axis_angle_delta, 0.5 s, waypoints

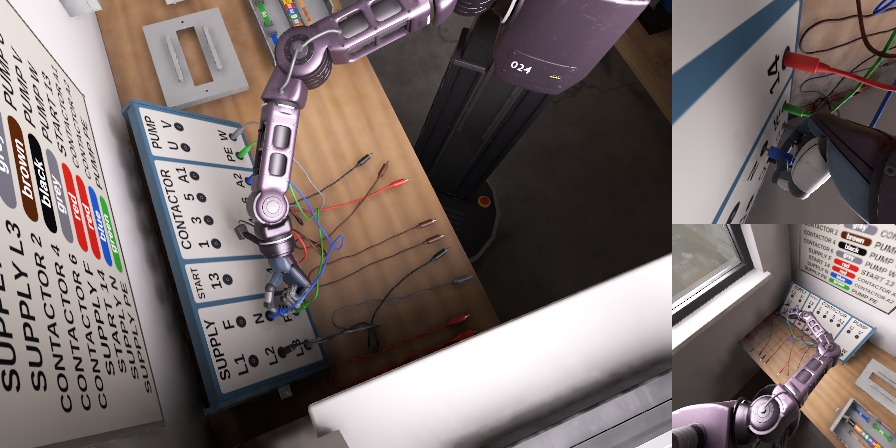R 658 -305 124, 99 6 -12, -13 74 -66, 0, tips 13 30 91, 15 48 93, 5 37 53, -8 36 47, -18 35 43. Base. Camera 750 -201 958, -33 -7 -94, -32 95 4

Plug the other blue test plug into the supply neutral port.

position: 0.8 -1.5 -0.7; rotation: -0.20 0.76 -0.62 2.4; gripper: 0.0; thumb: 0.6 2.7 -2.2; index: 0.7 -2.8 -2.5; middle: 0.0 0.0 0.0; ring: 0.0 -0.1 0.1; little: 0.1 -0.1 0.0
base: 0.0 0.0 0.0
